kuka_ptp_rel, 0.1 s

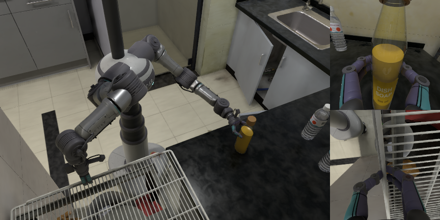R joints 133 7 -91 105 -127 74 111, 152 -464 1010, 6 -5 -100, 76 -65 8, 0, tips 0 -7 96, 8 5 97, -8 5 97. L joints 47 11 137 49 -44 -13 -9, 556 46 863, 82 -58 -6, -58 -82 1, 39, tips 0 27 96, 8 -23 97, -8 -23 97. Torso joints 278. Camera 514 -677 1716, -29 61 -74, 90 43 1

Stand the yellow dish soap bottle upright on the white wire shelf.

R: GRIP(0.0)
L: PTP_REL {A1 1.17, A2 1.62, A3 -2.88, A4 2.05, A5 0.42, A6 1.78, A7 2.78}
L: GRIP(24.4)
L: SET_middle({middle_x 0.0, middle_y 1.1, middle_z -0.1})
